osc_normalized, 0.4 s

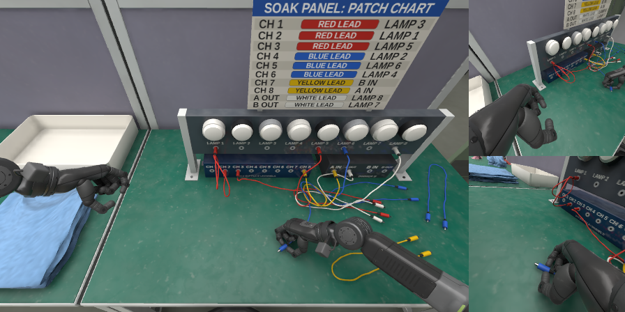R 321 -154 796, -24 32 -91, 79 61 1, 3, tips 18 33 106, 19 58 108, 6 43 74, -10 40 66, -22 39 60. L 348 279 1027, -20 -46 -86, -95 31 6, 13, tips 18 -27 107, 17 -67 108, 7 -44 74, -10 -40 66, -21 -39 59. Base. Head 0 47. Camera 69 1 1485, 68 0 -73, 0 -100 0

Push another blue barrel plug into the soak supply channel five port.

[0.000, 0.000, 0.000, 0.000, 0.000, 0.000, 1.00, 0.012, 0.097, -0.062, 0.017, -0.081, -0.067, -0.003, -0.004, -0.021, 0.000, 0.000, -0.019, 0.005, 0.000, -0.019, 0.000, 0.000, 0.000, 0.000, 0.000, 0.000, 0.72, 0.000, 0.000, 0.000, 0.000, 0.000, 0.000, 0.000, 0.000, 0.000, 0.000, 0.000, 0.000, 0.000, 0.000, 0.000, 0.000, 0.000, 0.000, 0.000, 0.000]
